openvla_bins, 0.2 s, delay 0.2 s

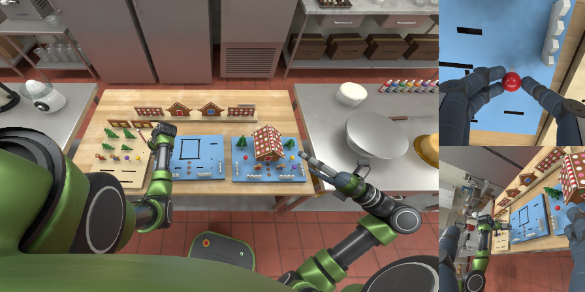R 285 53 582, -57 -45 69, 60 35 72, 126, tips 0 -75 146, 12 74 147, -12 74 147. L -294 53 987, 3 51 86, -100 4 1, 18, tips 0 19 144, 12 -16 146, -12 -16 146. Base. Camera 1795, 0 -51 -86

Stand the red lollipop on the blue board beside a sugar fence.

128 128 128 128 128 128 255 128 128 128 128 128 128 128 128 128 127 122 117 128 129 126 74 128 135 129 128 121 128 128 120 128 128 128 128
